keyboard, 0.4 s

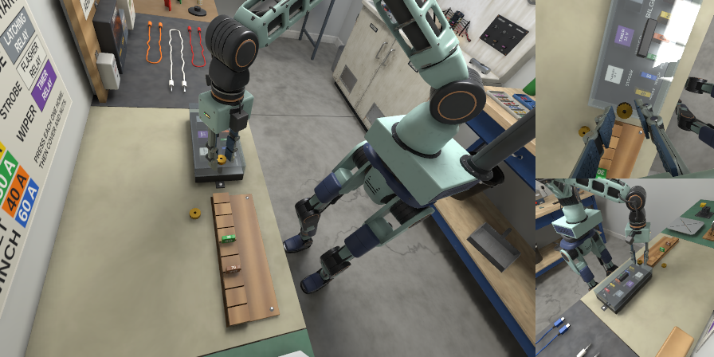R -15 476 434, 1 100 1, 71 -1 71, 40. Base. Camera 1445, 17 77 62, 98 -21 0

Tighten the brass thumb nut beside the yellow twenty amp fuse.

> x38
